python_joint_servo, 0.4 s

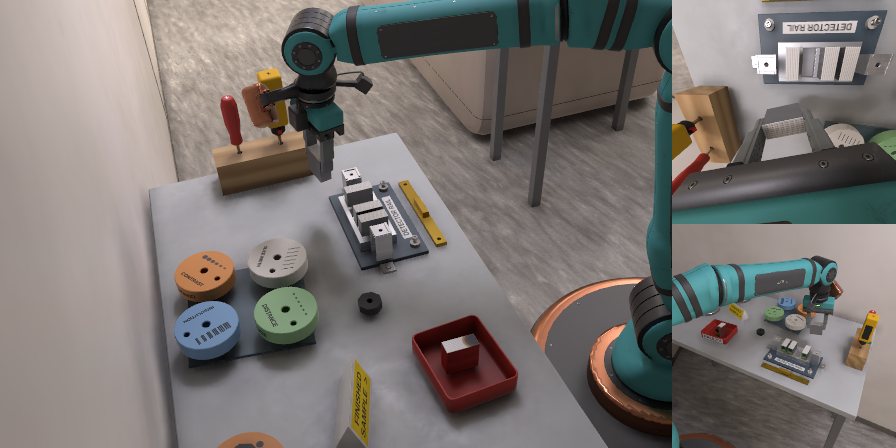R joints 45 4 93 -3 79 -38, 516 -471 983, 1 -8 -100, 11 99 -8, 49. Camera 1033 424 1672, -40 -66 -63, -81 57 -9
arm.servo_j([0.785, 0.070, 1.621, -0.053, 1.380, -0.662])
arm.gripper.move(0.049)

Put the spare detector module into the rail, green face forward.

arm.servo_j([0.756, 0.014, 1.680, -0.116, 1.396, 0.267])
arm.gripper.move(0.039)
